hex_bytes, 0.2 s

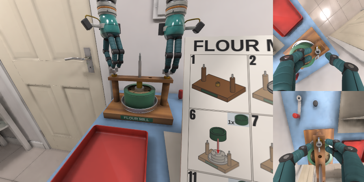R 118 55 340, 2 100 0, -15 0 -99, 35, tips 0 -27 146, 12 26 146, -12 26 147. L -93 46 371, 1 100 0, -63 0 77, 35, tips 0 27 145, 12 -26 146, -12 -25 146. Base. Head -14 24. Camera 1065, 0 41 91, 100 0 0

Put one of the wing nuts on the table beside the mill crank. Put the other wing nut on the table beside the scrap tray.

8017FF862800800800B928008008008008008008008008007FE7FB81580080073DB7C800800800800800800800800800800800800800800
